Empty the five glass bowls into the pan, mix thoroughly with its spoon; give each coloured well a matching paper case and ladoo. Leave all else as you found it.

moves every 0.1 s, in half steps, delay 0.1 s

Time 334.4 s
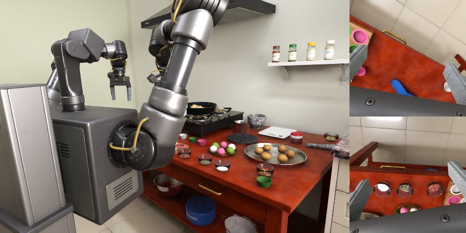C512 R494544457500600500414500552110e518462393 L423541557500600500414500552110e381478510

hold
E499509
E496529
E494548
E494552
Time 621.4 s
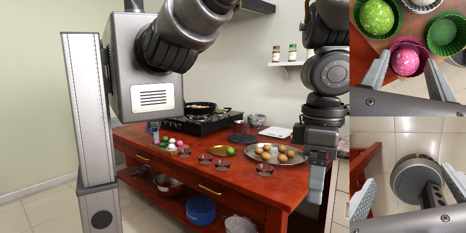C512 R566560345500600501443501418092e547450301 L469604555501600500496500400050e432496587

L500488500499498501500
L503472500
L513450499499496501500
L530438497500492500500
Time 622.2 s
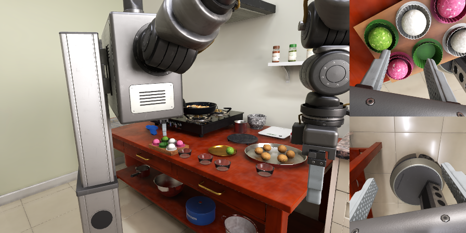C512 R565560345500600501443501418092e547450301 L487593554499600499514500401050e447495589

L611502492500470500500e615504497
L604500488500470500500e611500489
L605500484501470499500e610500482
L607502479500470500500e607500477
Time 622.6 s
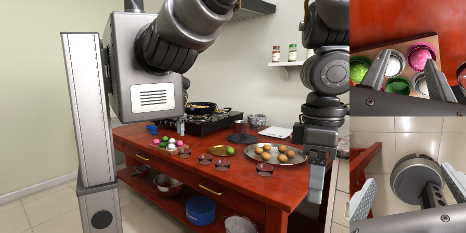C512 R565560345500600501443501418092e547450301 L510593551500600500536500407050e471496587

L607502474500470500500e600506472
L604502468500470500500e597506466
L600502461501470499500
L600500455501470499500
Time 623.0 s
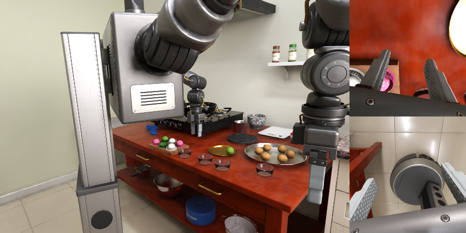C512 R566560345500600501443501418092e547450301 L532594545499600499556500417050e492497580

L594500448500470500500
L591502442500470500500
L587502435501470499500
L583502430501470499500
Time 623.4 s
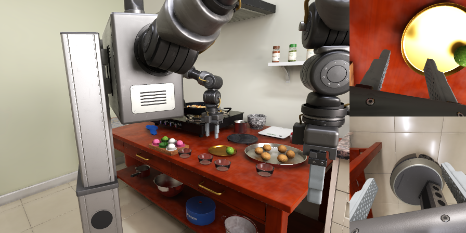C512 R566560345500600501443501418092e547450301 L552594532499600500573500431050e511500568

L576502429500472500500
L566502433500474500500
L548500449500482500500
L531500468501488499500
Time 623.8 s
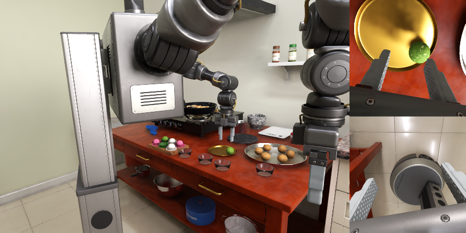C512 R566560345500600501443501418092e547450301 L566595519499600500584501446050e524502555

L513500485
L503500497499498499500
hold
hold
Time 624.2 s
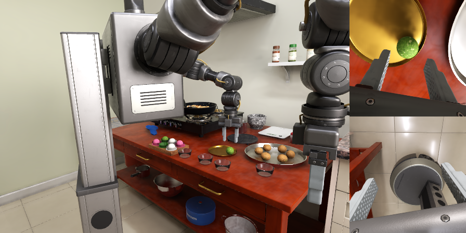C512 R566560345500600501443501418092e547450301 L567595517500600499585500448050e525503553

hold
L499514499
L499530499501502499500
L499546499e505522487
